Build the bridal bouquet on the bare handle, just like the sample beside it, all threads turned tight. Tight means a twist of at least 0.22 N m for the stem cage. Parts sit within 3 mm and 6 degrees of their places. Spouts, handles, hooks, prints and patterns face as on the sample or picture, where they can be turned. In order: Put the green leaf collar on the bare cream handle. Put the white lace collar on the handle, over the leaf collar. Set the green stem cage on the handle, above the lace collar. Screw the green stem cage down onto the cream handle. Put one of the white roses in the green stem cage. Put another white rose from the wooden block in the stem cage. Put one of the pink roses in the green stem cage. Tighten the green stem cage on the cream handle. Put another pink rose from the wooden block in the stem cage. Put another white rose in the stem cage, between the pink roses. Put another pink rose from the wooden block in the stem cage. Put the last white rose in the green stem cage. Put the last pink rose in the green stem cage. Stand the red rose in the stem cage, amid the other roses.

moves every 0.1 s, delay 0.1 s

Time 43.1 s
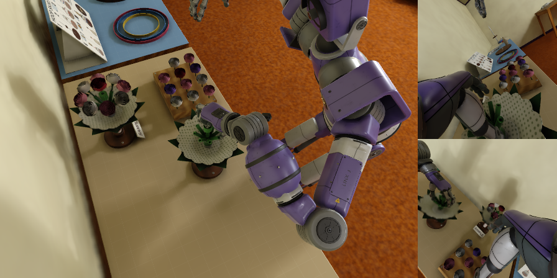C556 R508643476500600499423499436096t515488623i521606624m504606625r487607622e555638546 L507690396480596522563529428079t517500625i524406625m506406625r490460566e572679313

L479500486t498501500
L478500493t497500500
L480500498
L481500501t494497500
L485500505t496497500
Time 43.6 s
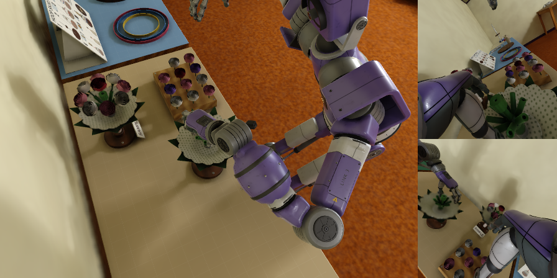C556 R508643476500600500423500436096t515488623i521606624m504606625r487607622e555638546 L497690391481596522563529428083t516504624i524406625m506406625r490460566e570679314

L488499506t497496500
L492500505t497495501
L495500503t498494501
Lt498493501
hold
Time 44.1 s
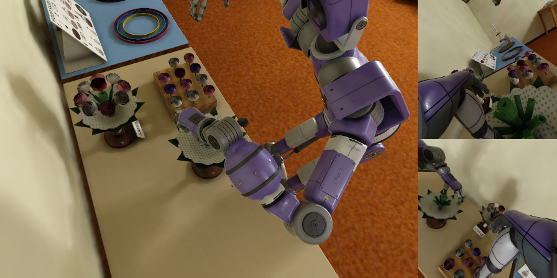C556 R508643476500600500423500436096t515488623i521606624m504606625r487607622e555638546 L492690393481596522563529428084t514505624i524406625m506406625r490460566e565680317

Lt499492501
L499499502t499491501
L497499504t499491501
L495500505t499490501
L494500507
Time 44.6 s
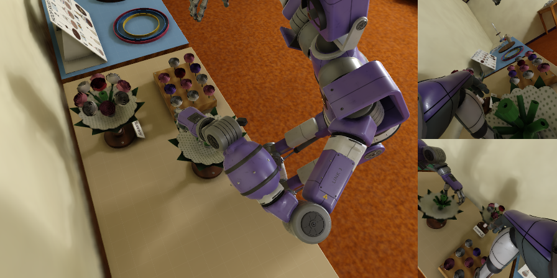C556 R508643476500600500423500436096t515488623i521606624m504606625r487607622e555638546 L491690394481596522563529428082t514503624i524406625m506406625r490460566e564680318

L494499508t500490501
L495499508t501489501
L496499508
L498499507t502487502
Lt502486502
